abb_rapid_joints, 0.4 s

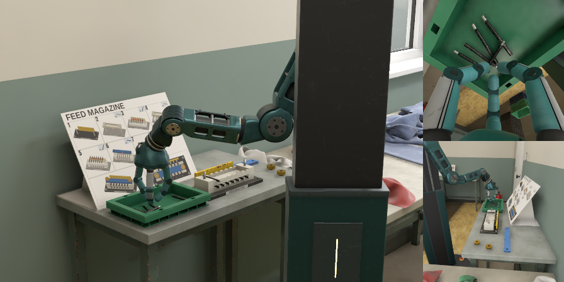R joints -95 18 82 -26 -66 -141, 87 471 60, 2 4 -100, -51 -86 -4, 14, tips 0 -16 153, 14 8 152, -13 8 152. Torso joints 836. Base. Camera -1674 256 707, 96 3 -27, 3 -100 0
MoveAbsJ [-94.9,18.2,81.7,-25.6,-65.6,-141.1], vmax, fine, tool0;
g_MoveTo 14.3;
Set_thumb [0.0,-15.5,152.8];
Set_index [13.6,7.9,152.4];
Set_middle [-13.0,7.5,152.4];
Set_torso [836.0];
Set_base [0.0,0.0,0.0];

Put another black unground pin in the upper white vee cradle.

MoveAbsJ [-94.8,18.2,79.4,-25.9,-63.6,-140.1], vmax, fine, tool0;
g_MoveTo 14.9;
Set_thumb [0.0,-15.1,152.4];
Set_index [13.6,8.0,152.9];
Set_middle [-12.7,7.2,152.0];
